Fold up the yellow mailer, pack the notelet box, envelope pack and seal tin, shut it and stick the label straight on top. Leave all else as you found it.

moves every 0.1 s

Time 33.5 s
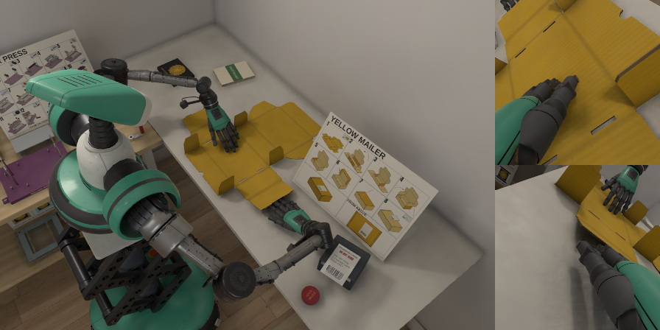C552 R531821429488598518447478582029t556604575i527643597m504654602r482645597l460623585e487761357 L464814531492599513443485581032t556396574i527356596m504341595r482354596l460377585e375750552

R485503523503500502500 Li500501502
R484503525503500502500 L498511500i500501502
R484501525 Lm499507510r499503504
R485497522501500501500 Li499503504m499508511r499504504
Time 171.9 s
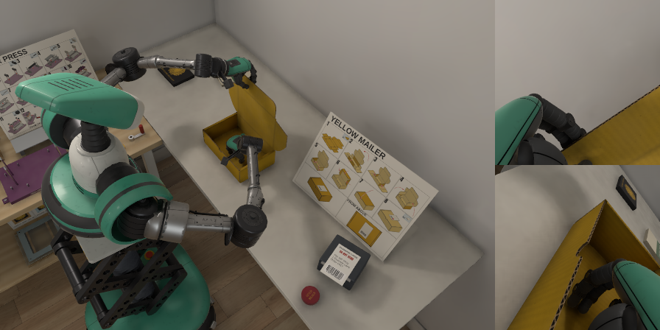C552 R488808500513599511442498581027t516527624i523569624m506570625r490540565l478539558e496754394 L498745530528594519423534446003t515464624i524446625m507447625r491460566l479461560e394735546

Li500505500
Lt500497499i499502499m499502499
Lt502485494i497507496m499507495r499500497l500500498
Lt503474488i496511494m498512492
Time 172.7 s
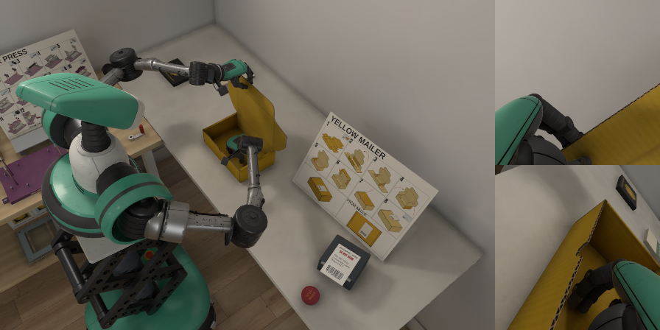C552 R488808500513599511442498581027t516527624i523569624m506570625r490540565l478539558e496754394 L496745529539588527428547449000t516461623i521448625m507449625r490460561l479460555e390736548

R503515497 L493503495511500486500r500500497l500499498e486509504
L495504497510500486500e487511503
L496505497510500486500t503474487r500499497l500500498e489511502
L497505498511500485500
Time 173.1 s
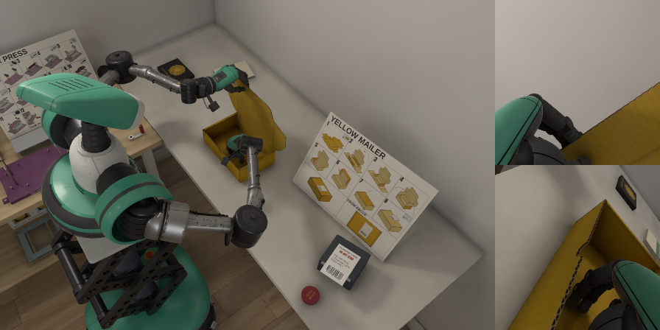C552 R488808500513598511442498581027t516528624i523569624m506570625r490540565l478539558e496754394 L494745527556573539440568458000t515462623i521448625m507449625r490459558l478459553e385740549

L497506498511500485500t502474488l500499498
L497507498511500486500
L497507498511500486500r500499499l500499499
L497508498511500485500
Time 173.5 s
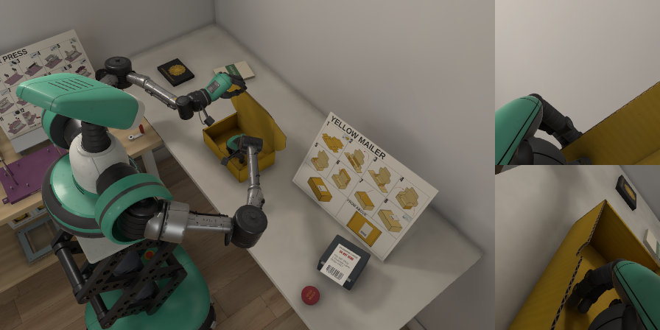C552 R488808500513598511442498581027t516528624i523569624m506570625r490540565l478539558e496754394 L492746525570553549457585470000t515462623i521448625m507449625r490458556l478458551e381746549

L497509498511500485500e496512497
L497510498511500485500i499514494r499499499e498511497
L497510498511500485500e499513496
L497512498511500485500e501515495
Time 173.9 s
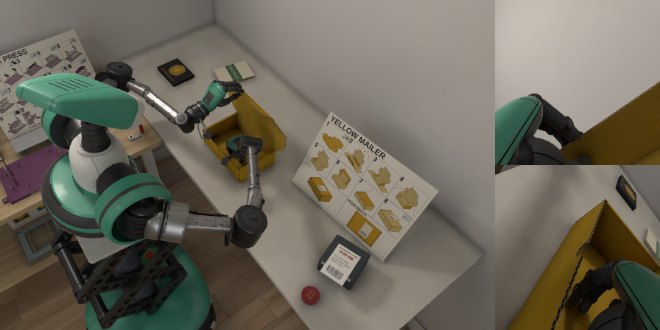C552 R488808500513598511442498581027t516528624i523569624m506570625r490540565l478539558e496754394 L490748524579528555477596483000t515462623i522448625m507449625r490457556l478458551e380751548

L498513498511500485500e503514494
L498515498511499486500t501473488i499513494m498515491e505513494
L498518498510499488500
L500522499508500490500
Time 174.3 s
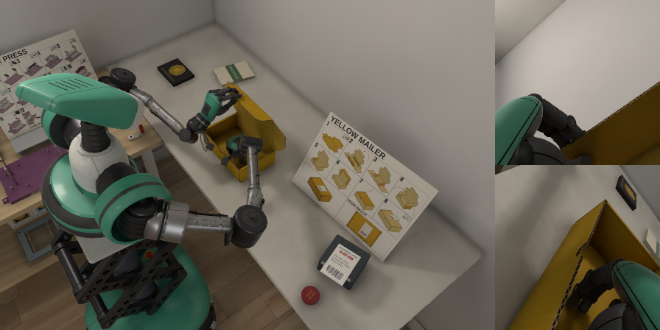C552 R488808500513598512442498581027t516528624i523569624m506570625r490540565l478539558e496754394 L487752522582504557497600498000t515460623i526448625m505449625r490457556l478458551e381757546

L501525501505500493500t501475488i496511495m500515491
L504527502503500496500
L506526504
L505518504
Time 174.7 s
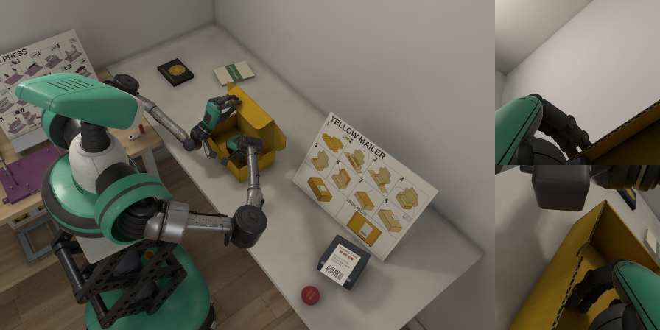C552 R488808500513598512442498581027t516527624i523569624m506570625r490540565l478539558e496754394 L487759522582495557504600502000t515461623i525449625m505449625r490457556l478458551e383761543

L504511503
hold
hold
L503510502t501486495i498506498m500508496
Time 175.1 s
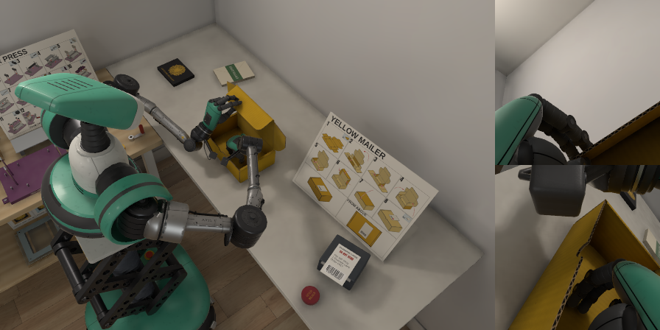C552 R488808500513598512442498581027t516528624i523569624m506570625r490540565l478539558e496754394 L487760522582494557505600503000t515461623i525448625m505448625r490457556l478458551e383762543

L501512501498499504500t500501500i500501500m500501500
L501513500497500505500i500499500m500499500
L501512500t500502500i499500499
L500511499498500504500t500502500i499500499m500500499
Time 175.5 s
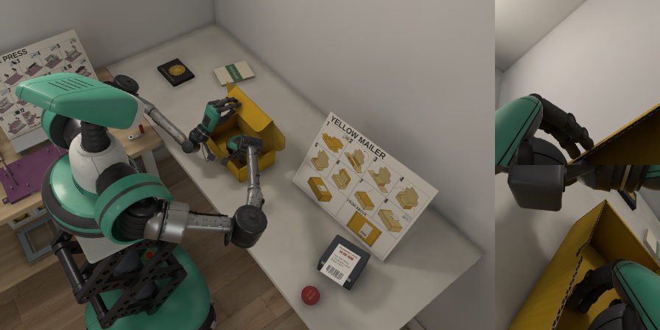C552 R488808500513598511442498581027t516527624i523569624m506570625r490540565l478539558e496754394 L486763521582498557502600501006t515464624i526443626m506442627r490457556l478458551e382763543

L500510499498499504500t500503500i499500499
L500510500498499504500t500508500i500493498m500494498r500500503l501502502
L501511501497500504500t500512501i499488499m500487498r500501503l500501503
L504514503497500505500t500509501i499488498m500489497r500502507l501502505e501499500
